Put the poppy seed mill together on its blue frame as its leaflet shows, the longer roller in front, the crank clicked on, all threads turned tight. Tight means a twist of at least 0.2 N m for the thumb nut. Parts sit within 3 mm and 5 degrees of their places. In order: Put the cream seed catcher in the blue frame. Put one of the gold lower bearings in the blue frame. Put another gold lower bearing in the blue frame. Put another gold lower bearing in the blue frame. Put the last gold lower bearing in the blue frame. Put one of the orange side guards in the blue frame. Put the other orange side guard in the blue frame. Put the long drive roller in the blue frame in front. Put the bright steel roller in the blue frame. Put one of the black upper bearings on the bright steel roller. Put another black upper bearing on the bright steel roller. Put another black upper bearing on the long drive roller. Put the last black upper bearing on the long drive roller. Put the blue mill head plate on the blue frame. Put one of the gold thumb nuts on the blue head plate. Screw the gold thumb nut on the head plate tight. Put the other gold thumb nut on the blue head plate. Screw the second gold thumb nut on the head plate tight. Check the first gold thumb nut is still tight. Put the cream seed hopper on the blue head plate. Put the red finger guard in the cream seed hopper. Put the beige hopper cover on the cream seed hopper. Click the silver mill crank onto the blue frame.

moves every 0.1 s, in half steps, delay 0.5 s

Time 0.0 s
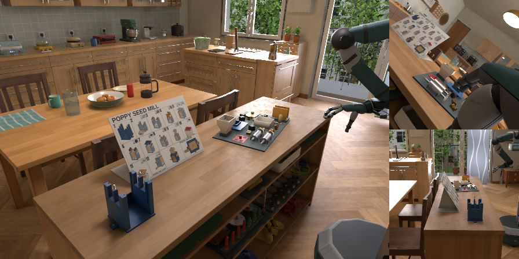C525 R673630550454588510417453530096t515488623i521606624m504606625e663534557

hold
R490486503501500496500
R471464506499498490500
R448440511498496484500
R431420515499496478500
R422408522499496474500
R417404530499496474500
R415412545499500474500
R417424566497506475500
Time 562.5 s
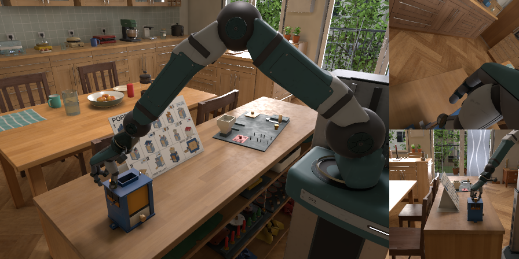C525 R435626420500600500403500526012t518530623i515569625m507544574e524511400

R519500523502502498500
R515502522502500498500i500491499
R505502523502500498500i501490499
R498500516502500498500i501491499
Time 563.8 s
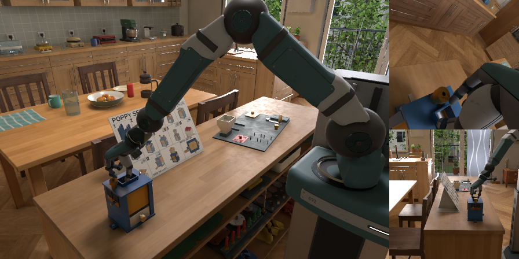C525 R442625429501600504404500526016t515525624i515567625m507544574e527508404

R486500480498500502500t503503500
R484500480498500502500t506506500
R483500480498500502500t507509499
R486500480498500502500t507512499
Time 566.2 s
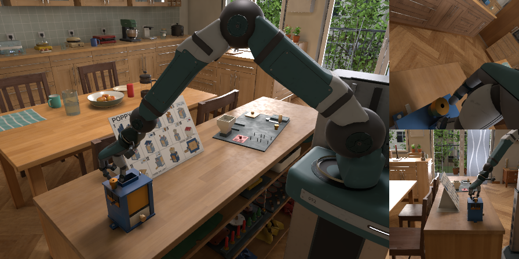C525 R437626428501600503404500526016t515525624i515567625m507544574e525511403

R493500479498500502500t506514498
R514500486t502511498
R537498497t498500500
R539498507502500500500t497496501
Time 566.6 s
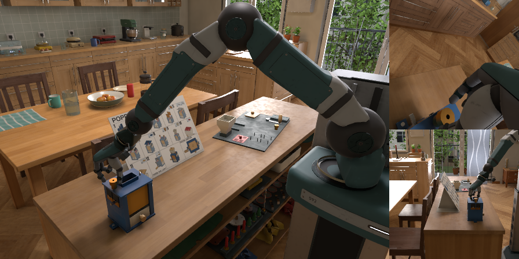C525 R434626425500600502403500526025t510516625i515568625m507544574e524512402

R526500514502500498500t497495501
R516502516
R514500520502500498500
R515500522502500498500
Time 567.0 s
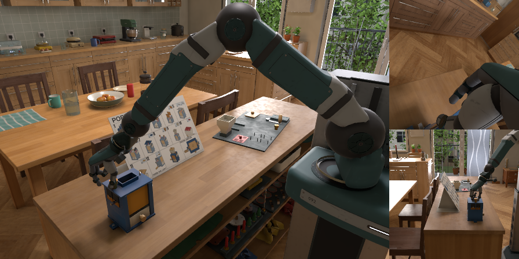C525 R434626420500600500403500526012t519529623i515568625m507544574e524511400

R517502522502500498500i500494499
R515502522502500498500i500492499
R507502523502500498500i500491499
R488500515i501491499
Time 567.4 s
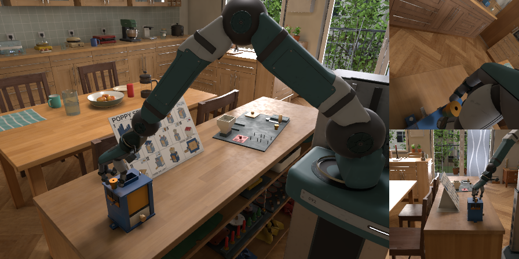C525 R440625422500600501403500526017t516525624i516571626m507544574e526508401

R465500504i500498500
R460500495498500502500i500502500
R471500488
R484498484498500502500
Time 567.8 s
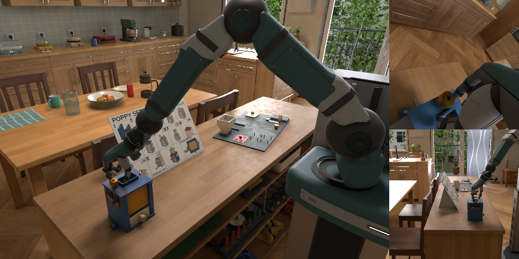C525 R442625427501600504404500526019t515525624i515573626m507544574e527508403

R488498480498500502500
R485500478498500502500t506506500
R483500480496500501500t507509500
R486500480t507512499
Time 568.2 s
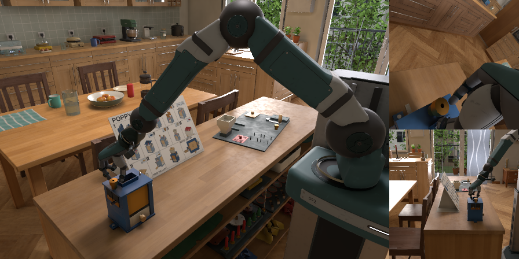C525 R437626428501600503404500526016t515524624i515567625m507544574e525511404

R495500479498500502500t504514498
R512500485t502511498
R535500496t499501500
R539498507502502500500t497496501
